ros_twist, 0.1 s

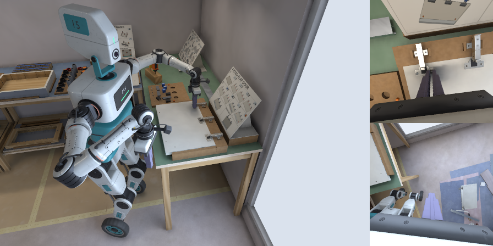R 378 -340 279, 0 0 -100, 0 -100 0, 0. L 451 411 60, 0 0 -100, 40 -92 0, 8. Base. Camera 636 -933 1028, -14 76 -64, 98 19 1

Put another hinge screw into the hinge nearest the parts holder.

right_twist: {linear: {x: 0.000, y: 0.000, z: 0.000}, angular: {x: 0.00, y: 0.00, z: 0.00}}
right_gripper: {position: 0.000}
left_twist: {linear: {x: 0.000, y: 0.000, z: 0.000}, angular: {x: 0.00, y: 0.00, z: 0.00}}
left_gripper: {position: 0.000}
cmd_vel: {linear: {x: 0.000, y: 0.000}, angular: {z: 0.00}}
